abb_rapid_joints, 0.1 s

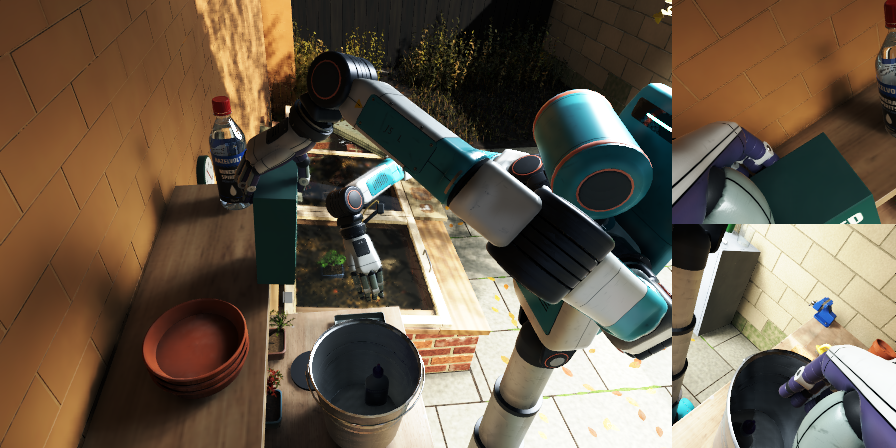R joints 60 60 -66 109 110 -78 -57, 376 -180 385, -13 -3 -99, -22 98 0, 67, tips 15 7 122, 21 89 123, 4 88 123, -12 89 119, -28 89 104. L joints 133 16 -103 67 106 -75 53, 579 -10 803, -1 -17 -99, -100 3 0, 60, tips 14 -10 123, 21 -84 123, 4 -84 123, -12 -85 120, -29 -92 103. Torso joints 737. Camera 533 610 1205, -6 -78 -62, -100 9 0
T_ROB_R: MoveAbsJ [60.0,60.1,-66.0,109.4,110.4,-77.8,-57.5], vmax, fine, tool0;
T_ROB_R: g_MoveTo 66.7;
T_ROB_R: Set_thumb [15.2,6.8,121.8];
T_ROB_R: Set_index [21.1,88.6,122.8];
T_ROB_R: Set_middle [4.2,88.3,122.6];
T_ROB_R: Set_ring [-12.5,89.1,119.3];
T_ROB_R: Set_little [-27.8,89.2,104.2];
T_ROB_L: MoveAbsJ [133.3,15.9,-102.8,66.7,105.9,-75.5,52.9], vmax, fine, tool0;
T_ROB_L: g_MoveTo 59.6;
T_ROB_L: Set_thumb [13.9,-9.5,122.6];
T_ROB_L: Set_index [20.9,-83.9,123.1];
T_ROB_L: Set_middle [3.9,-84.3,122.8];
T_ROB_L: Set_ring [-12.3,-84.9,119.8];
T_ROB_L: Set_little [-28.8,-92.3,103.1];
Set_torso [737.4];

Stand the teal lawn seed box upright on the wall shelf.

T_ROB_R: MoveAbsJ [59.6,51.8,-69.2,107.3,107.3,-79.4,-59.0], vmax, fine, tool0;
T_ROB_R: g_MoveTo 66.6;
T_ROB_R: Set_thumb [15.3,5.9,121.9];
T_ROB_R: Set_index [21.1,88.8,123.0];
T_ROB_R: Set_middle [4.2,88.5,122.6];
T_ROB_R: Set_ring [-12.5,88.8,119.3];
T_ROB_R: Set_little [-27.5,89.0,104.7];
T_ROB_L: MoveAbsJ [129.2,9.1,-103.2,50.7,105.8,-75.6,45.2], vmax, fine, tool0;
T_ROB_L: g_MoveTo 44.8;
T_ROB_L: Set_thumb [15.8,-44.3,113.6];
T_ROB_L: Set_index [20.7,-65.7,122.2];
T_ROB_L: Set_middle [3.9,-73.3,120.9];
T_ROB_L: Set_ring [-12.4,-80.0,119.7];
T_ROB_L: Set_little [-27.7,-91.1,103.2];
